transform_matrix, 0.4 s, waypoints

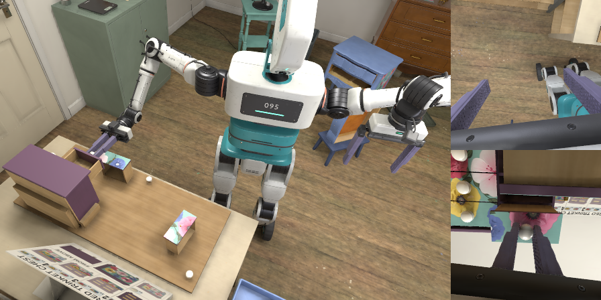R 290 -633 189, 97 -25 2, 24 96 11, 23. L 340 300 467, 0 0 -100, 0 -100 0, 128. Base. Camera 944 -82 1106, -65 -4 -75, -16 98 8
right matrix: 0.043 0.244 0.969 0.290 0.102 0.963 -0.248 -0.633 -0.994 0.110 0.017 0.189; gripper: 0.023
left matrix: 1.000 -0.001 0.000 0.340 -0.001 -1.000 0.000 0.300 0.000 0.000 -1.000 0.467; gripper: 0.128
base: 0.000 0.000 0.000

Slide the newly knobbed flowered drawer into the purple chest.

right matrix: 0.046 0.245 0.968 0.340 0.101 0.963 -0.249 -0.645 -0.994 0.109 0.019 0.189; gripper: 0.000
